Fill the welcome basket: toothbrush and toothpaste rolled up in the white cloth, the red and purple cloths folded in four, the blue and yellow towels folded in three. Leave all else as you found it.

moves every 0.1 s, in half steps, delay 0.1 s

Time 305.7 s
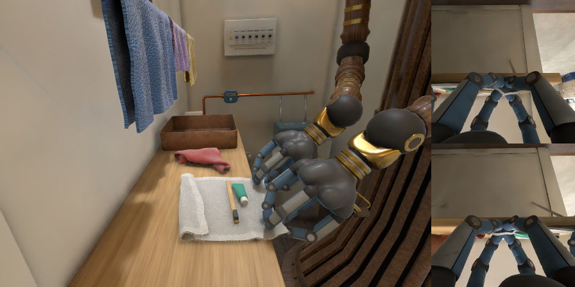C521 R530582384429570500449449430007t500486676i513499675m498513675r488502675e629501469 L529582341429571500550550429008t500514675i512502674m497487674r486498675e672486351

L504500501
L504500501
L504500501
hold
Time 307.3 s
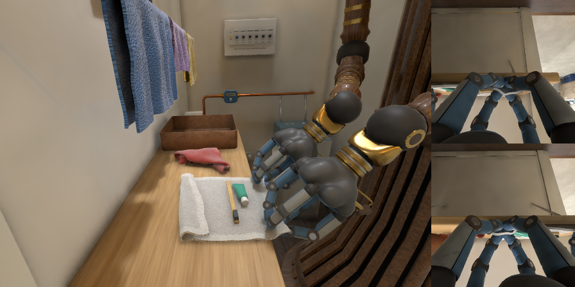C521 R530580384432573501447452430007t500486676i513498675m498513675r488502675e629501469 L530581341432573500551548429008t500514675i512502674m497487674r486498674e672486352

R491480502501500486500 L494478501500502488500
R492480500501500486500 L493478503501502486500
R492480500501500486500 L491478502499500485500
R488478500499500485500m502490495 L490478500499500484500
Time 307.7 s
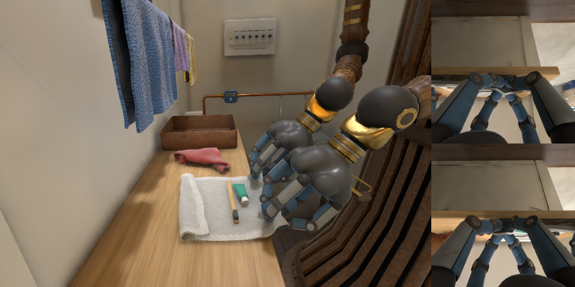C521 R528576384440580501443458429007t500486676i513498675m498512675r488502675e628501468 L528576341440580501556542428007t500514675i512502674m497487674r486498674e669488354

R484478499499500484500 L486478499500500482500
R484480501500500482500 L484480501500500482500
R481482502500500480500r511498494 L484484501500500482500
R479486502500500480500i490502494 L479486502500500482500
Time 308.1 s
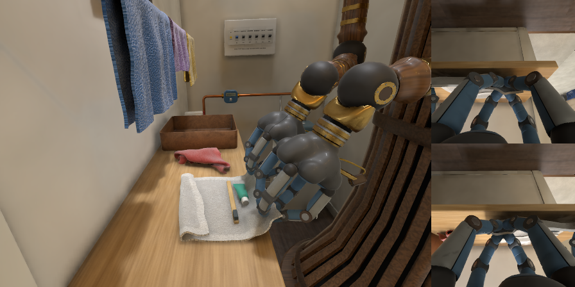C521 R524572384454589500437467430006t500486676i514498675m499512675r488502675e623501465 L525572341453588500561533428007t500514675i512502674m497487674r486498674e661492353

R477490502500500480500 L477488502500500480500
R473492501500500482500 L478492500500500480500
R471494500500500482500 L473494501500500480500
R473494503500502480500 L471494500500500480500
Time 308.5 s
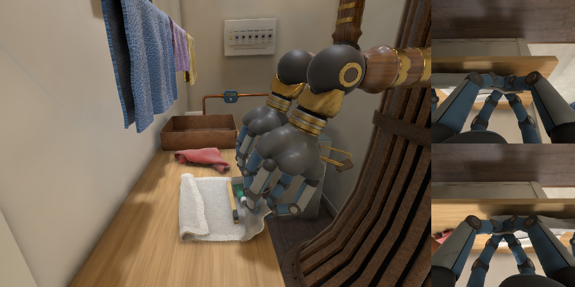C521 R519571384465594500433475430006t500486676i514498675m499512675r488502675e614501460 L520571341465594500565525428007t500514675i512502674m498487674r486498674e648497352

R471494500502502482500 L473496501500500482500t500494497
R471498500501500484500t500507496 L475496501501500484500
R475500501499500485500 L475498501501500486500
R477502503498500487500 L477500502500500488500r509502495
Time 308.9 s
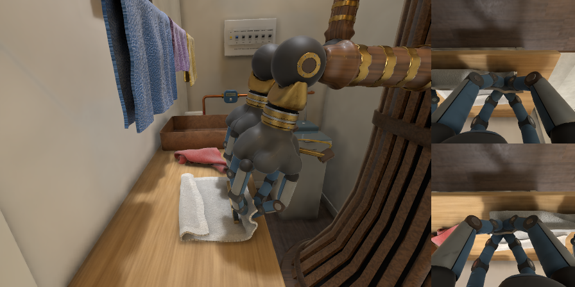C521 R513571384478597501430484430006t500486676i514498675m499512675r488502675e604500456 L514571341477597500568516429007t500514676i512502674m498487674r486498674e634500349

R477504503500500488500 L477504502500500488500m502508496
R477506502500500488500 L477506502498500489500
R477508502500500490500r512498494 L479508502498500489500
R479506502500500492500 L481508502500500490500i492497495r510502495
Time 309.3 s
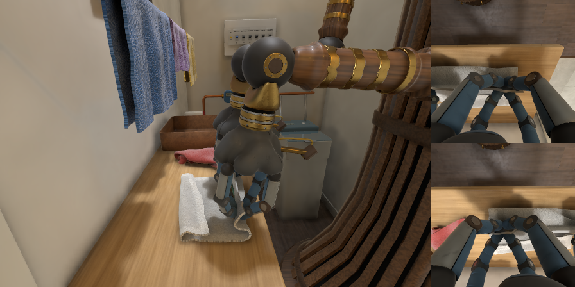C521 R508573384486599501429491430006t500486676i514498675m499512675r488502675e596498452 L509573341486599500569510429007t500514676i512503674m498488674r486498674e623501348

R485506501499500494500 L485506501501500494500
R491506502 L491504502501500496500
L498502502
R502498502500500500500 Li491497495
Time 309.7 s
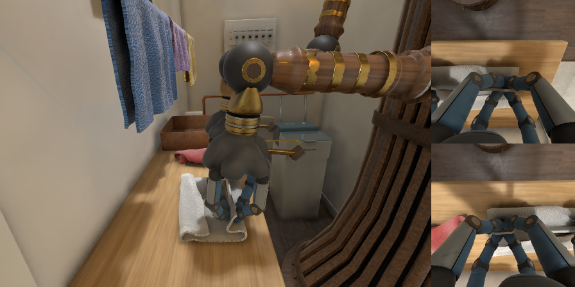C521 R505574384489599501429493430006t500486676i514498675m499512675r488502676e593497451 L507574341490599500570507429007t500514676i512503674m498488673r487498675e618501347

R502498502
hold
hold
R498498502t500504498i494502497m501495497r507498496 L498498502t500497499i496497498m503504499r505502498
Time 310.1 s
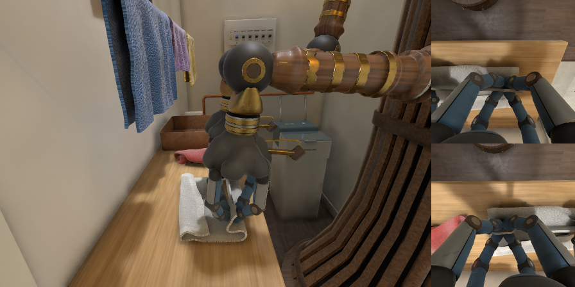C521 R505574384490599501429493430006t500486676i514498675m499512675r488502676e592497451 L507574341490599500570507429007t500514676i512503674m497488674r487498675e618501347

R496498501498500498500t500497501i502502501m501504502r497498501 L495496503t500504501i505497502m503495503r497502502
R493496503t500491502i509502503m501511504r489498503 L493496503t500509503i511497504m502489505r490502504
R491496502t500493502i508502503 L491496502498502498500i510497504
R491496502t500491501i511501502m500512502r488499502 L491496502t500509502i514498504m501489503r489501503
